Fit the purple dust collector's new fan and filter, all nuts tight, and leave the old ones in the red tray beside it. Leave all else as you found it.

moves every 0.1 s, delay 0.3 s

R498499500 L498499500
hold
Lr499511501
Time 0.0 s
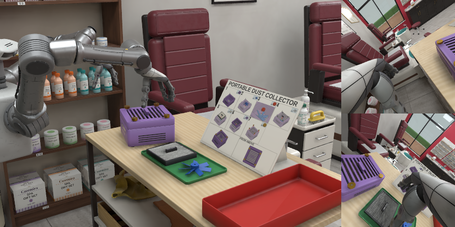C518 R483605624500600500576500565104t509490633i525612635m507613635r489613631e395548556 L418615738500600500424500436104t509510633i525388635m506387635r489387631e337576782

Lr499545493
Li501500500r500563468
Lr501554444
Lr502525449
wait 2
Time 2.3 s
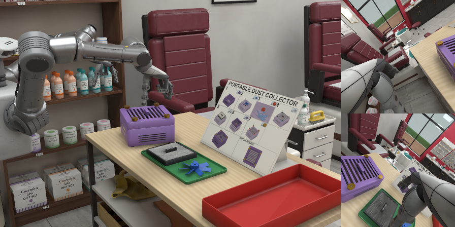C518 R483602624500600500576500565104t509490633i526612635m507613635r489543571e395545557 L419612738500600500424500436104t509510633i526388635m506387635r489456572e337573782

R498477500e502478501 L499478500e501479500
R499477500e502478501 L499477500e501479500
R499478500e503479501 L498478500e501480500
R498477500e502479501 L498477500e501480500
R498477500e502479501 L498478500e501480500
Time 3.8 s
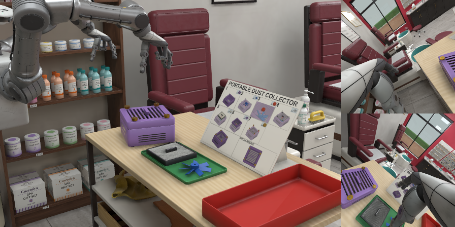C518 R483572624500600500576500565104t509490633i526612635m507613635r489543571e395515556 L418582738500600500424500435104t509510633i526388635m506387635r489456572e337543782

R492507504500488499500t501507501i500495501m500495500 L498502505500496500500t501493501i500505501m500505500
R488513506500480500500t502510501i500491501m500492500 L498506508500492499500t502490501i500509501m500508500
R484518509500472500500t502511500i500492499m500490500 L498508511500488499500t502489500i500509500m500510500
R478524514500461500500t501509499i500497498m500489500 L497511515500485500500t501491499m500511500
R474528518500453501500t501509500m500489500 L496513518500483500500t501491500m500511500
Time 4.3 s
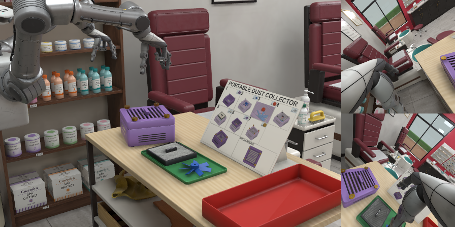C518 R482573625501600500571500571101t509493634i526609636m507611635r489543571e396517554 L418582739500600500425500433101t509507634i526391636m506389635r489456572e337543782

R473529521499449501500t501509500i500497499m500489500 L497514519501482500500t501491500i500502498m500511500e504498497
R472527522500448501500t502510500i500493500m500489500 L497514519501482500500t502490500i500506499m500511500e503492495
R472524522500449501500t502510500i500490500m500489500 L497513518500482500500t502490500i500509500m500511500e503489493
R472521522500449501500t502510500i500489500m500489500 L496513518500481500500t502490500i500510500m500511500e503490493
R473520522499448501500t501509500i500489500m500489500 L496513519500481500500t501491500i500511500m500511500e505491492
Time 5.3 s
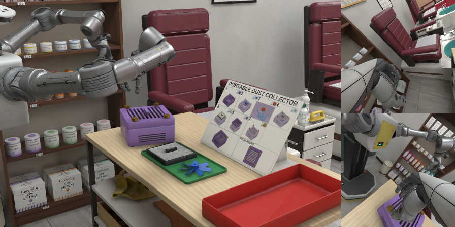C518 R458599645501600501422500563041t514523634i526583636m506577635r489543571e443570559 L417597757500600500479500402041t514477634i526416635m506423635r489456572e338538779

R474510527499449500500t501517496i499491498m500491497r500500498e518482559 L496513518500482500500t501484496i499506498m500508497r500500497e509498493
R474508527499449500500t500501500i500498500m501500500r501500500e513475559 L496513518500482500500t500499500i500501500m501500500r501500500e510504496
R475507527499449500500t500508498i500495499m500496499r500500499e508469559 L496513518500482500500t500493499i500505499m500503499r500500499e511510498
R475506528500450500500t498492502i501503501m500505502r500500501e502463559 L496514518500482500500t499508502i501498501m500496502r500500501e511509497
R475505528500450500500e496460558 L497514518500482500500t499505501r500500501e511506495
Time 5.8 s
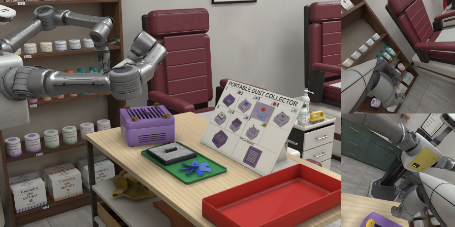C518 R445606659501600501404501473026t515531633i525574635m506571634r489543571e459575590 L416605767500600500513500401026t515470633i525426635m506429634r489456571e341537776

R476504528500449500500e491461558 L497512517500482500500e511508496
R476503528500449500500i500501500e487465556 L497511515500484500500i500499500
R476503529501450500500e480460553 L497510513501487500500e509509498
R476502530501450500500e472451548 L497507510501491500500e507503496
R477501530501449500500e464445543 L498503505500494499500e505501496
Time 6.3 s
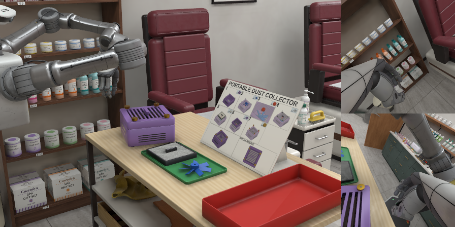C518 R433610675500600500466500406029t515529634i526573635m507573635r489543571e459556621 L415612777500600499546500411029t515472634i526427635m507427635r489456571e346540775

R478501529500449500500e460447537 L498500501
R478501529500449500500e468465529
R478501530501449500500e480484521
R479502530501449500500e489494514
R480501530501449501500e494498508
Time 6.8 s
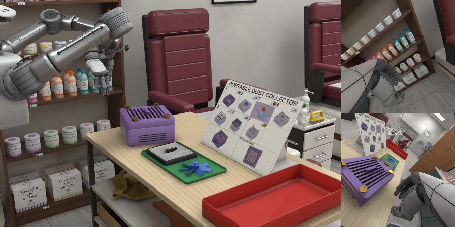C518 R421612691500600499557499418030t515528634i526574635m507574636r489543571e444530646 L415616782500600500559499419029t515472634i526427635m507427635r489456572e348541774

R479501530501449501500e500501502
R479502531502449501500e508508497
R480502530502450501500e514514492
R483502528501454501500e515515489
R485502525501458501500e515514487
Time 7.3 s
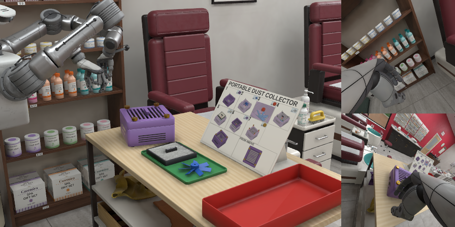C518 R411613708501600498600499498030t515528634i526574635m507574636r489543571e437524653 L415616782500600500559499419029t515472634i526427635m507427635r489456572e348542774

R487502520502465502500e515514487
R490501516502473502500
R493501511502480501500
R495500508501487501500 L499499500
R497499504501494502500
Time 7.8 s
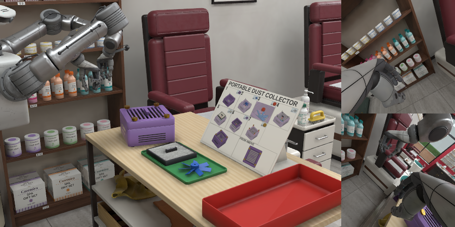C518 R403615722502600498570500572030t515528634i526574635m507574636r489543571e442530650 L415616782501600500559499419029t515472634i526427635m507427635r489456572e348542774

hold
R499499499501500501500
hold
hold
hold
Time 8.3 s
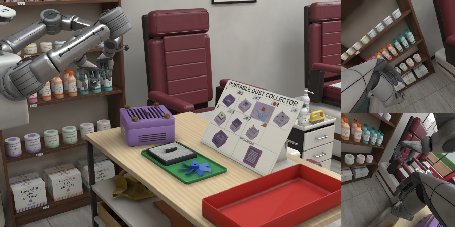C518 R400616726501600500553500585030t515528634i526574635m507574636r489543571e444533648 L415616782501600500559499419029t515472634i526427635m507427635r489456572e348542774

L499499499
R499499499 L498498498
hold
hold
hold
hold
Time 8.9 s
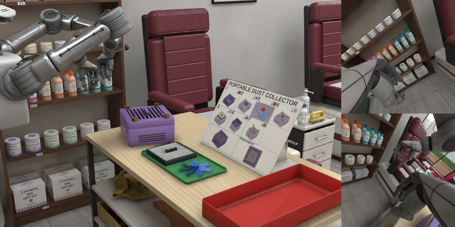C518 R400616726500600500553500585030t515528634i526574635m507574636r489543571e445533647 L415615782501600500559499419029t515472634i526427635m507427635r489456572e348541774

B500494498
B501483496
L501499497 B502471493
L504499495501500501500 B503461490
L503499496 B503451488
B504443486
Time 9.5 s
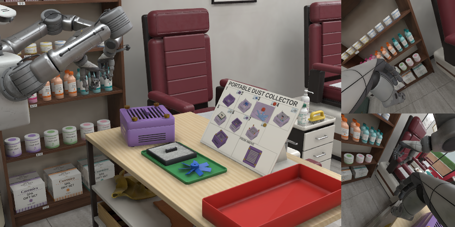C518 R403615723501600500553500585030t515528634i526574635m507574636r489543571e447533644 L418616778501600499558499419029t515472634i526427635m507427635r489456572e351541771

B504438485
B504435484
B504433483
B504434483
B504438484
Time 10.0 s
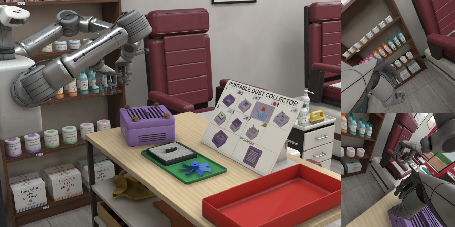C518 R427616696500600500558500582030t515528634i526574635m507574636r489543571e465533619 L445616751500600500554500416029t515472634i526427635m507427635r489456572e375541750

B504445486
B503452488
B502462490
B502472493
B501484496
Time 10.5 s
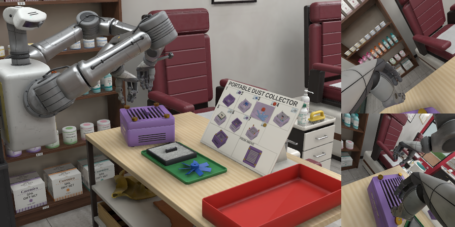C518 R453616665500600500562500578030t515528634i526574635m507574636r489543571e486533585 L473615719500600500549500413029t515472634i526427635m507427635r489456572e404541721

hold
hold
R497499501
hold
hold
